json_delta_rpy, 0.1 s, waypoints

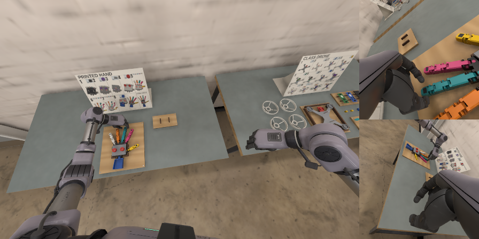R 349 -311 298, 0 0 -100, 9 100 0, 13, tips 15 27 124, 22 67 126, 5 44 74, -11 40 66, -27 38 59. L 456 428 40, 0 0 -100, -31 95 0, 16, tips 15 -25 124, 22 -68 125, 5 -43 74, -11 -40 66, -27 -38 59. Base. Camera 218 6 843, 39 4 -92, 11 -99 0

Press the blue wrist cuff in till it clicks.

{"right": {"position": {"x": -0.2, "y": 0.4, "z": 0.4}, "rotation": {"roll": -0.1, "pitch": -0.3, "yaw": 0.1}, "thumb": {"thumb_x": 0.1, "thumb_y": -0.1, "thumb_z": 0.0}, "index": {"index_x": -0.2, "index_y": 0.4, "index_z": 0.0}, "middle": {"middle_x": 0.0, "middle_y": 0.0, "middle_z": 0.1}, "ring": {"ring_x": -0.1, "ring_y": 0.1, "ring_z": -0.4}, "little": {"little_x": -0.3, "little_y": -0.1, "little_z": 0.1}}, "left": {"position": {"x": 0.8, "y": 0.1, "z": -14.2}, "rotation": {"roll": 0.3, "pitch": -0.2, "yaw": 0.0}, "grip": 0.10, "thumb": {"thumb_x": 0.0, "thumb_y": -4.9, "thumb_z": 0.0}, "index": {"index_x": -0.1, "index_y": 5.0, "index_z": 0.0}, "middle": {"middle_x": 0.0, "middle_y": -0.7, "middle_z": -0.2}, "ring": {"ring_x": 0.0, "ring_y": 0.0, "ring_z": -0.6}, "little": {"little_x": 0.0, "little_y": 0.0, "little_z": -0.6}}, "base": {"forward": 0.4, "left": 0.5, "turn_left": 0.0}}
